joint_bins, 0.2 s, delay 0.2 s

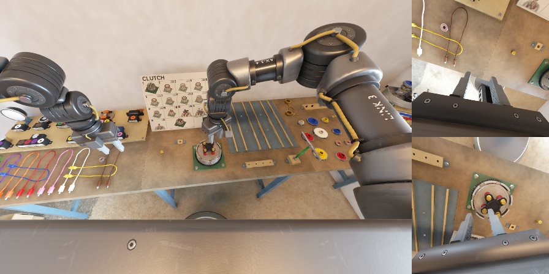R joints 100 5 -108 100 -72 7 150, 477 -41 138, 0 0 -100, -57 82 0, 34. L joints 118 55 -120 135 -74 7 0, 386 346 193, 0 0 -100, 22 -98 0, 43. Torso joints 756. Base. Head 0 54. Camera 123 1 637, 58 0 -81, 0 -100 0

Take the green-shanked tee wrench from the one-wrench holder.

138 153 116 151 136 126 54 80 129 129 128 128 127 129 127 99 126 128 128 128 128 128
